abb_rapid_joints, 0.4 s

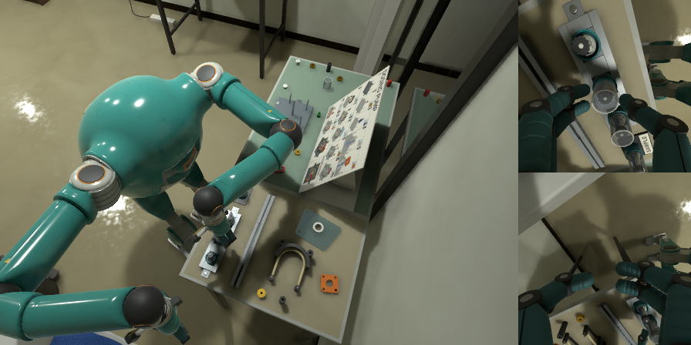R joints 121 101 -76 113 107 -94 -127, 458 -354 117, 0 0 -100, -98 22 0, 24, tips 0 -21 130, 12 20 131, -12 20 131. L joints 123 23 -68 98 -87 98 -89, 390 -107 61, 0 1 -100, -98 18 1, 36, tips 0 27 146, 12 -26 146, -12 -26 147. Torso joints 318. Base. Camera 675 -294 965, -30 41 -86, 81 58 0
T_ROB_R: MoveAbsJ [120.8,100.7,-76.0,112.8,107.1,-93.6,-126.9], vmax, fine, tool0;
T_ROB_R: g_MoveTo 23.8;
T_ROB_R: Set_thumb [0.0,-20.9,129.5];
T_ROB_R: Set_index [11.5,19.9,130.6];
T_ROB_R: Set_middle [-11.5,20.0,131.1];
T_ROB_L: MoveAbsJ [123.3,23.3,-67.8,97.5,-86.6,98.0,-89.1], vmax, fine, tool0;
T_ROB_L: g_MoveTo 35.6;
T_ROB_L: Set_thumb [0.0,26.9,145.6];
T_ROB_L: Set_index [11.5,-25.8,146.3];
T_ROB_L: Set_middle [-11.5,-25.9,146.5];
Set_torso [318.4];
Set_base [0.0,0.0,0.0];

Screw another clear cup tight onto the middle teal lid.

T_ROB_R: Set_thumb [0.0,-20.0,129.5];
T_ROB_R: Set_index [11.5,19.2,130.7];
T_ROB_R: Set_middle [-11.5,20.2,131.1];
T_ROB_L: MoveAbsJ [123.7,23.8,-68.3,97.8,-85.8,96.6,-36.4], vmax, fine, tool0;
T_ROB_L: g_MoveTo 35.7;
T_ROB_L: Set_thumb [0.0,26.3,145.5];
T_ROB_L: Set_index [11.5,-25.0,146.2];
T_ROB_L: Set_middle [-11.5,-25.2,146.4];
Set_base [0.0,0.1,0.0];
